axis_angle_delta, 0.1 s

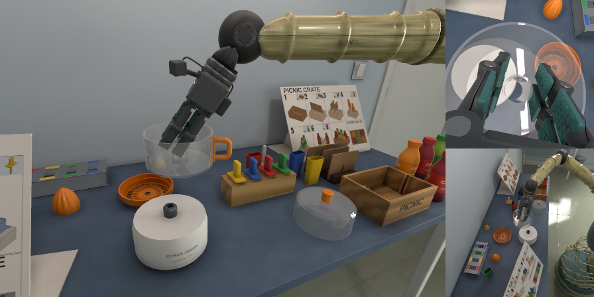R 734 22 213, 18 52 -84, 95 -32 0, 35. Base. Camera 291 127 382, 83 -40 -38, -42 -91 3

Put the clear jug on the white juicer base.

position: -1.7 1.2 -0.8; rotation: 0.00 0.00 1.00 9.5; gripper: 0.0
